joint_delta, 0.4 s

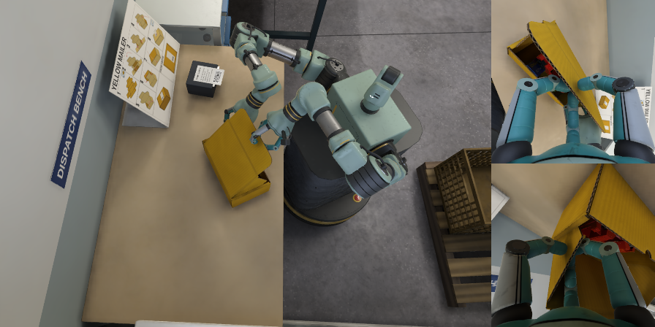R joints 108 42 -75 125 -140 113 128, 507 -145 127, 65 12 -75, -14 99 4, 4, tips 0 -18 130, 4 -3 134, -5 -3 133. L joints 142 11 -94 104 -118 106 61, 461 -20 244, 71 2 -70, 70 2 71, 11, tips 0 16 133, 9 -6 133, -11 -6 133. Torso joints 104. Base. Camera 695 379 1278, -15 -31 -94, -91 41 1

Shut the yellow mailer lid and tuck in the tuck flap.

R500500499499500500498502t500502499i493498496m507498496 L500500500500500500500489t500495498i493504498m508504499 B500500500
